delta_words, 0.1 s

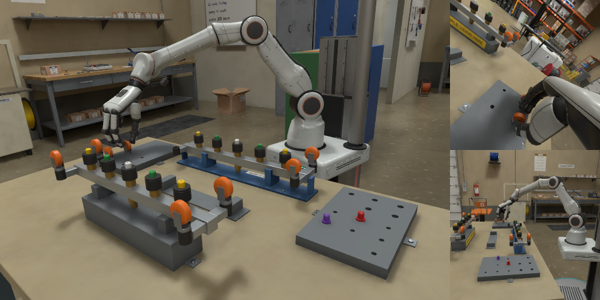R -374 332 1087, -4 100 -5, -63 -7 -77, 32, tips 21 39 176, 33 93 178, 9 93 178, -14 57 94, -30 55 84. Base. Camera 402, -2 33 94, 100 5 0

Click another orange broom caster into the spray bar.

R near 1 close 5t500503501i500498501m500496500r500500500l500500500 B500500500
